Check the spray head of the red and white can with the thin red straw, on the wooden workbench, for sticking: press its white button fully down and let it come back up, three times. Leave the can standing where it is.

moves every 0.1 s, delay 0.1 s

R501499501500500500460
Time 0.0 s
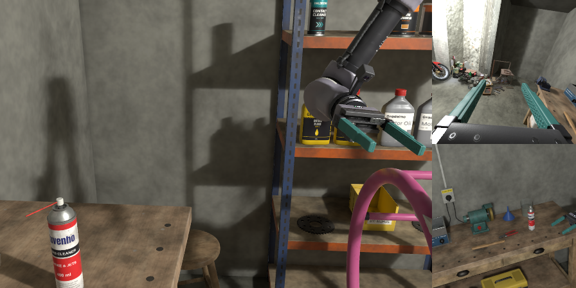C519 R578551405519513403403487479080e621463459

R494499503501502500460
R484500506502504499460
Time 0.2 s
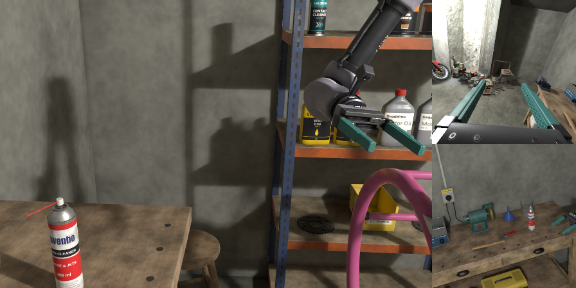C519 R577551406518513403403487480080e621463459

R472500509504507497500
R461501512506511496500
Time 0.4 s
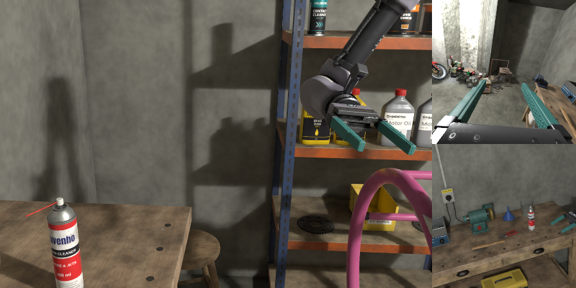C519 R570551408514516402402490485050e620464459

R454502514507512496460
R450502516507513495460
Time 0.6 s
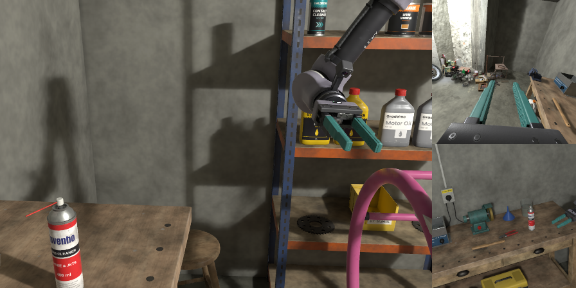C519 R560552410506521402400494493011e618464459

R450502516507514495500
R450502516507514496500
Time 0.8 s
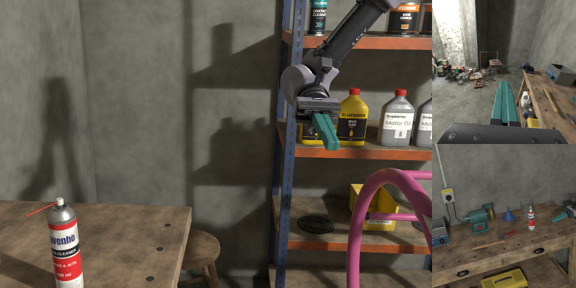C519 R549552414497526403400498503000e616465459

R449503515507514496500e489504501
R449503516507514495500
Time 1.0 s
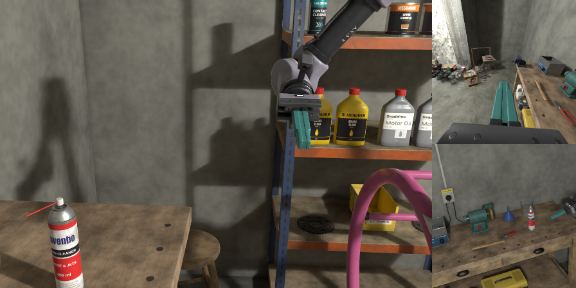C519 R537553417488531406401501513000e613466459

R449504517507514495500
R450504515508514496500
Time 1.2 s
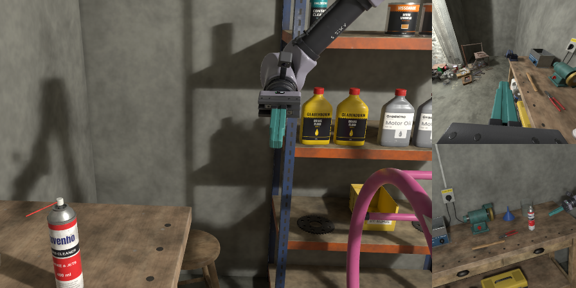C519 R526554420480537409403504523000e610468459

R450504515508514496500
R449504516507514495500
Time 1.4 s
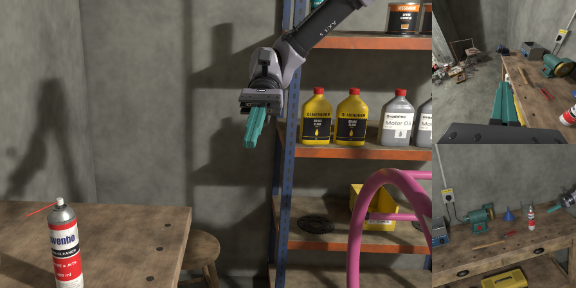C519 R514555423473543414406505533000e606469457

R449506516507514495500
R449506516508514496500e481510495
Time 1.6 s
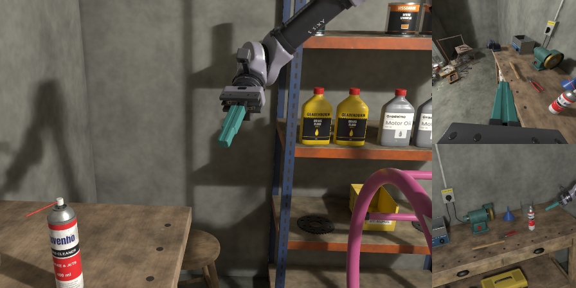C519 R503557427466548419410507542000e602471456

R450507515508514496500e480511495
R450507515508514496500
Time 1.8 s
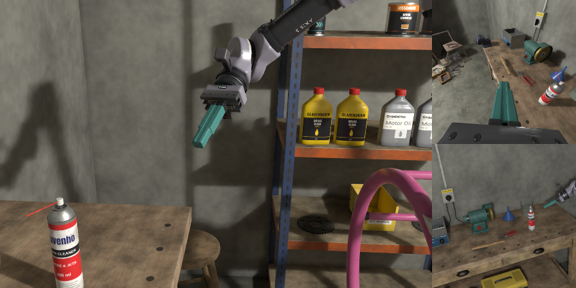C519 R491559430460554426415507552000e597474455

R450508514507514496500
R450509514507514495500
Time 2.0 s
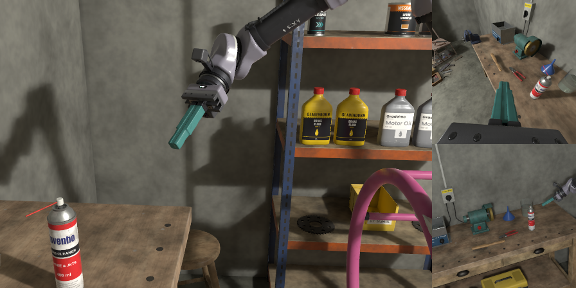C519 R480560433455559433421507560000e592477453

R451510514508514495500
R451511513508514496500
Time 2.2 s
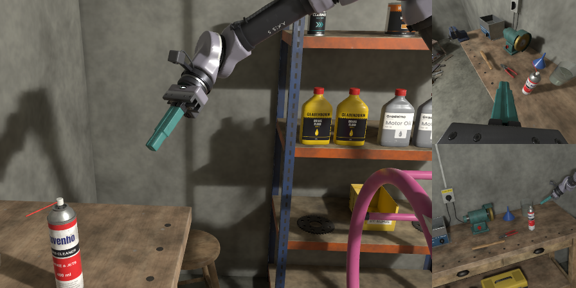C519 R469563435451565442427507568000e586481449

R451513512508514496500
R453515510508513496500
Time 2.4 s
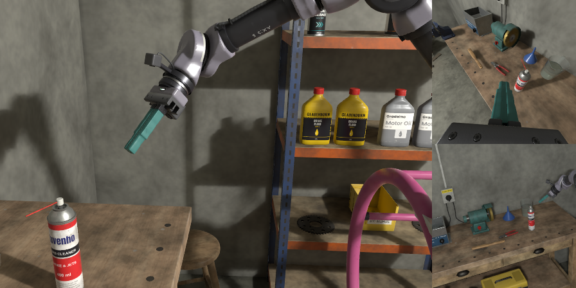C519 R458566438448570451435505576000e579487446

R457515508507512496500
R464515506506511497500
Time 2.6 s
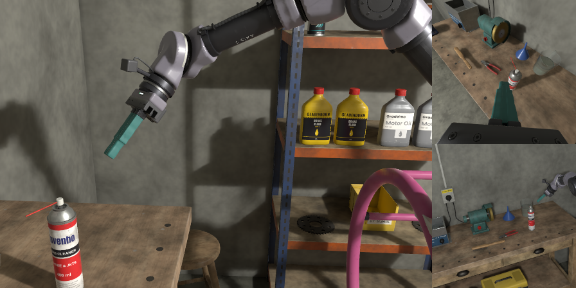C519 R448569439447574459442503581000e572494442

R472513504505509498500
R480510502504507498500
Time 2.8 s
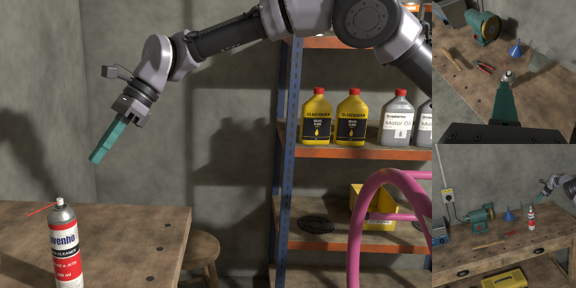C519 R441573440446577466448501585000e568500439

R488506502
hold
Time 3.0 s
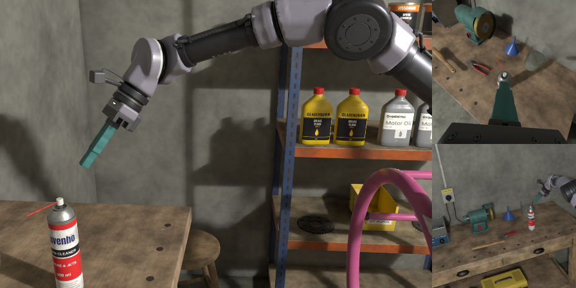C519 R438574440446578469450500587000e565504437

hold
hold
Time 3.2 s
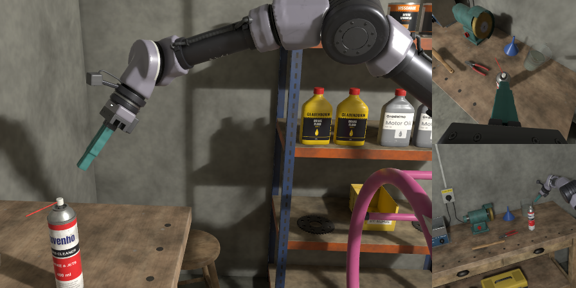C519 R438575440445578469451500587000e565504437

R501499500
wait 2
R502498502500501500500
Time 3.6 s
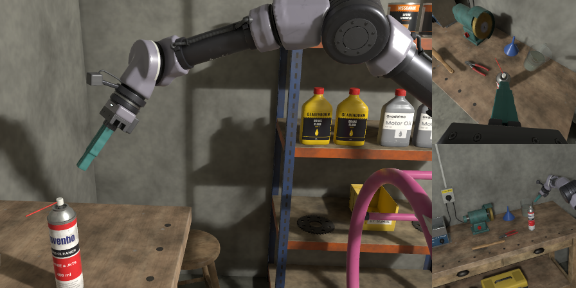C519 R438575440445578469451500587000e565504437

hold
R502498501
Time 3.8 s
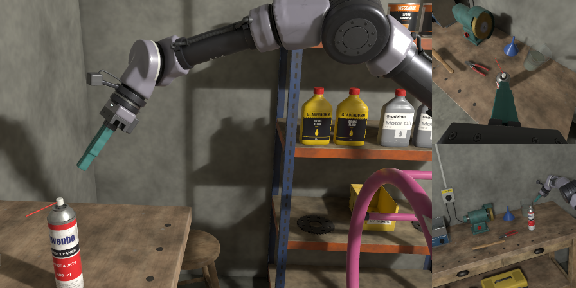C519 R438575440445578469451500587000e565504437

hold
hold
R495501497
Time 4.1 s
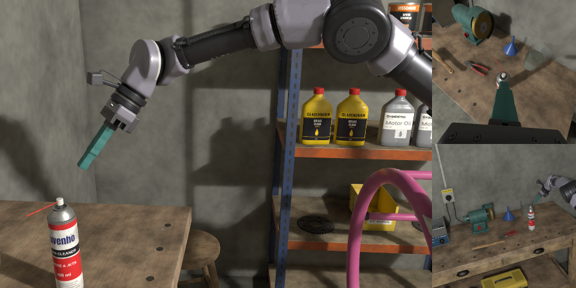C519 R438575440445578469451500587000e565504437

R489505493
R484509491
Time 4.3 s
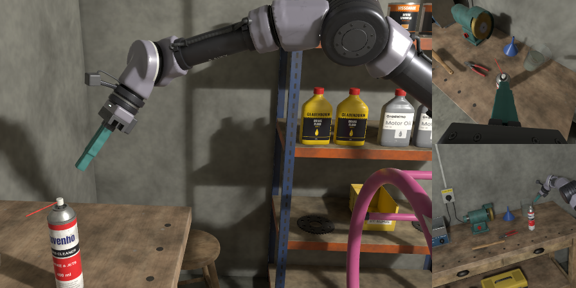C519 R435576439445578469451500587000e563507437

R482511490
R483515490
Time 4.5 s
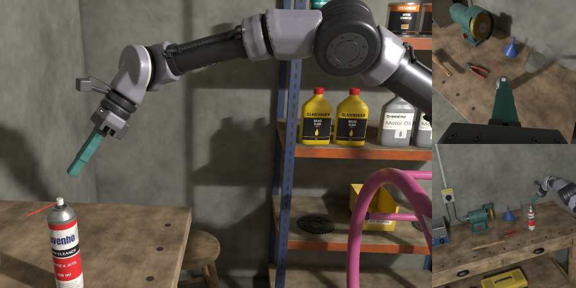C519 R431579436445578469451500587000e560512436

R486517492
R491515495
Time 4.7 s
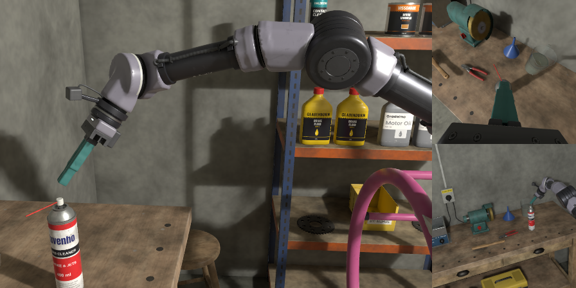C519 R428583434445578469451500587000e557517436

R496512498
R500512500
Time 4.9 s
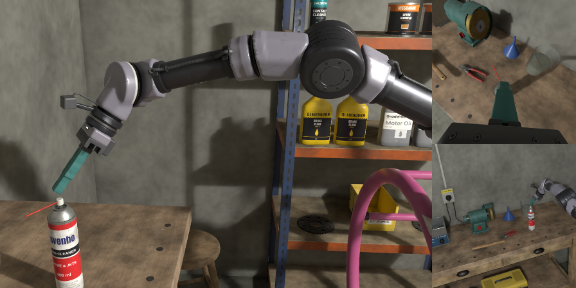C519 R426586433445578469451500587000e556520436

R501512501
R502511500
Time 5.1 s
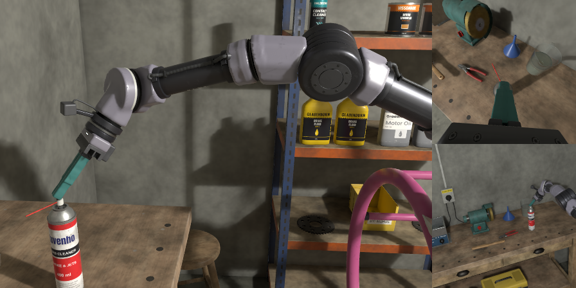C519 R426588434445577469451500587000e556520436

R501514500
R502513500
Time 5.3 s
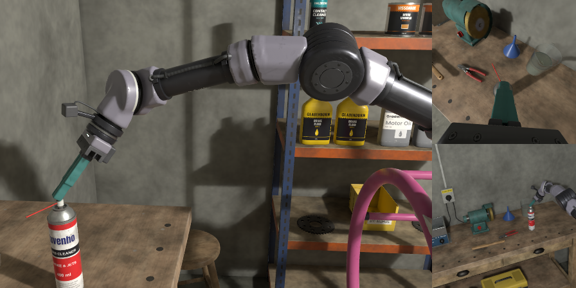C519 R426588434444577469451500587000e556520436

hold
hold
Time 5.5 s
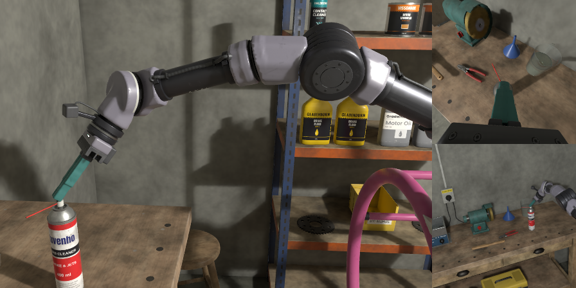C519 R426588434444577469451500587000e556520436

hold
R501506500
R501500500
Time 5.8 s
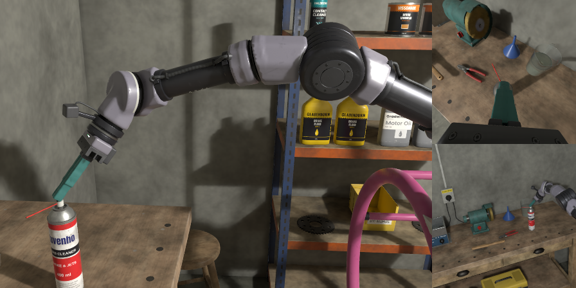C519 R426588434444577469451500587000e556520436

R502495500
R502492500
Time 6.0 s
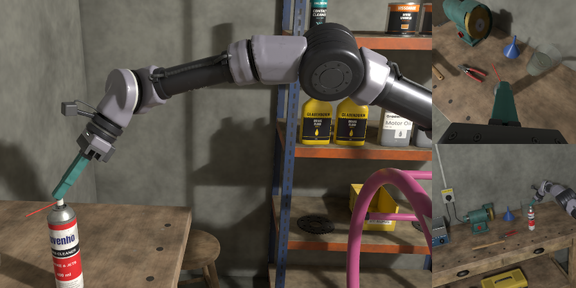C519 R426588434445578469451500587000e556520436

R501496500
R502505501
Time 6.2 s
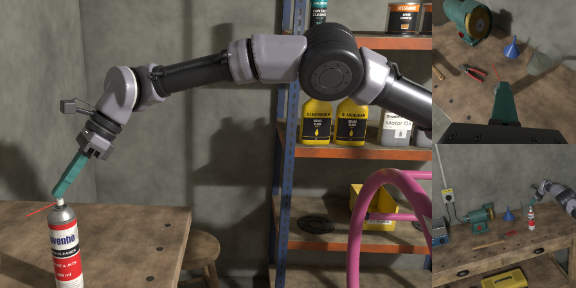C519 R426587433445578469451500587000e556520436

R502511501
R502512501
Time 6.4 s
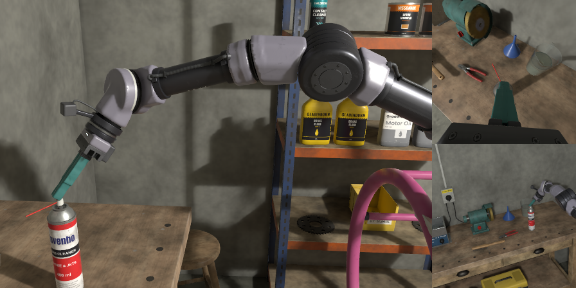C519 R426588433445577469451500587000e556520436

R501513501
hold
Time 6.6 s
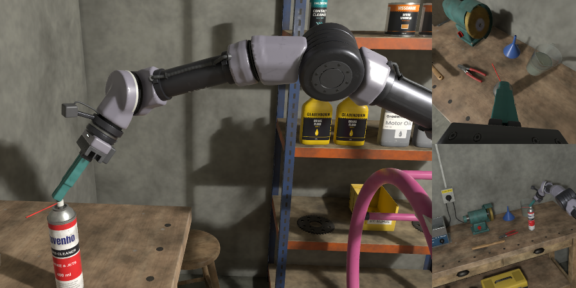C519 R426588433444577469451500587000e556520436

R502506501
R502500501
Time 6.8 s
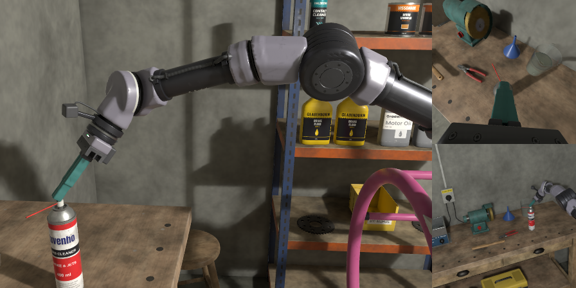C519 R426588433444577469451500587000e556520436

R502495501
R502492501
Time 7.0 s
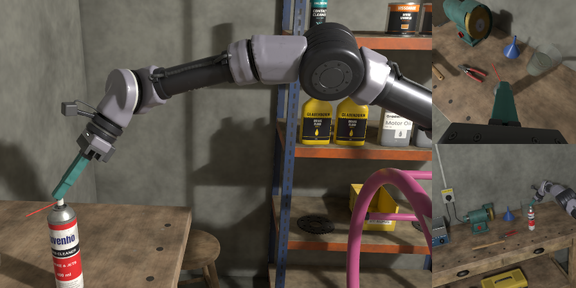C519 R426588434445578469451500587000e556520436

R502496500
R502505500
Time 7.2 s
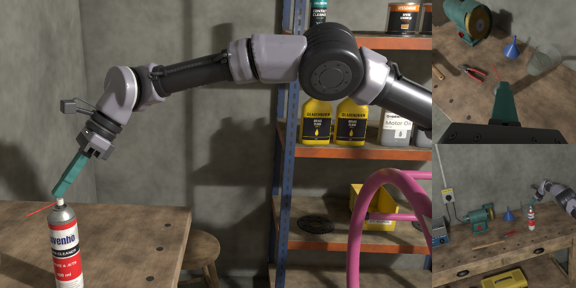C519 R426587433445578469451500587000e556520436

R501511501
R501512501
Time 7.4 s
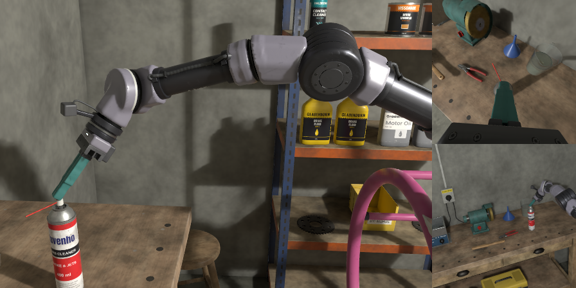C519 R426588433445577469451500587000e556520436

R501513501
hold
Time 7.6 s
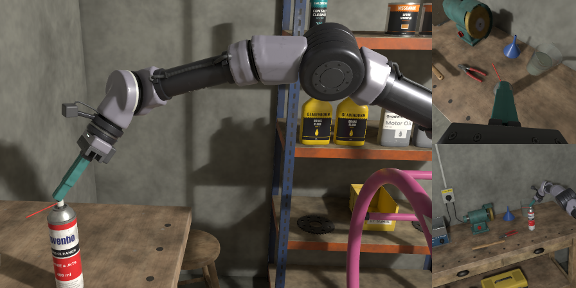C519 R426588433444577469451500587000e556520436

R501506501
R501500501
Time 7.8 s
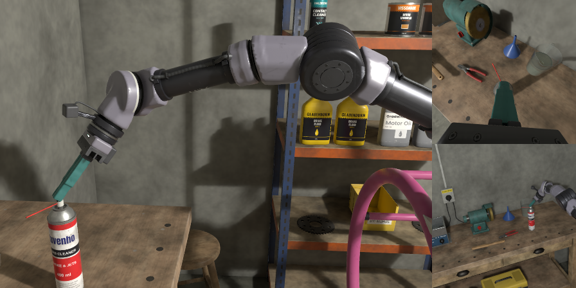C519 R426588433444577469451500587000e556520436

R501494501
R501488501
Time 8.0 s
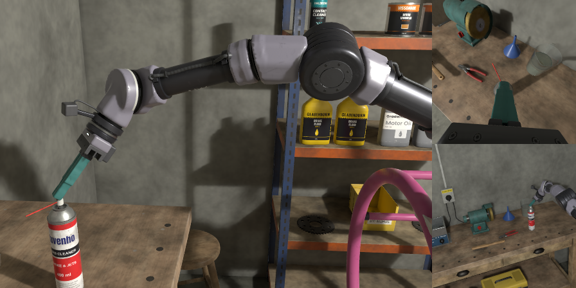C519 R426587433445578469451500587000e556520436

R501484501
R502485501
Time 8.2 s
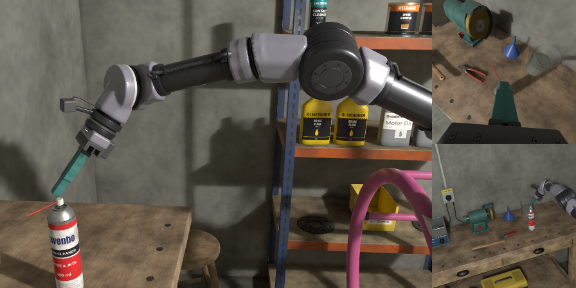C519 R426584434445578469451500587000e556519436

hold
R501495500
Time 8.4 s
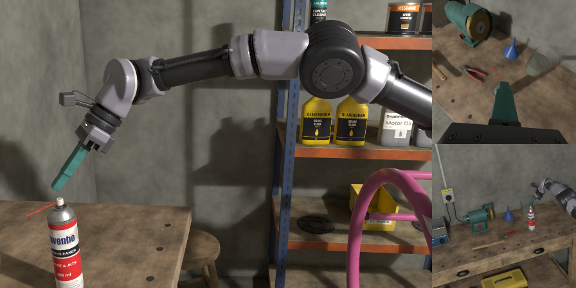C519 R426582434445578469451500587000e556519436

R501498500
hold
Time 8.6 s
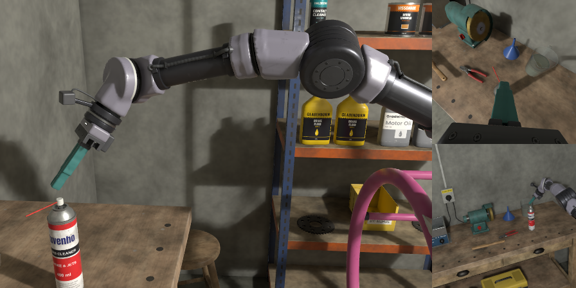C519 R426582433445578469451500587000e556519436

R502497501500500500540
R506488503500500500540
